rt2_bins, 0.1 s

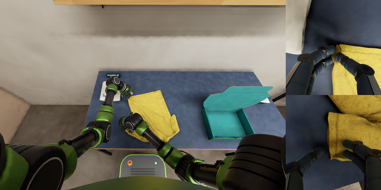R 353 111 18, 0 0 -100, -38 -93 0, 36, tips 0 -27 145, 12 26 146, -12 26 146. L 609 132 23, 0 0 -100, 22 -98 0, 0, tips 0 9 145, 12 -3 147, -12 -3 147. Base. Head 0 58. Camera 102 1 880, 53 0 -85, 0 -100 0

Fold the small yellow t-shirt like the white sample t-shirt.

0 128 128 128 128 128 128 185 128 129 128 128 127 128 128 127 128 128 128 128 128 128 128 255 128 128 128 128 128 128 128 128 128 128 128 128 128 128
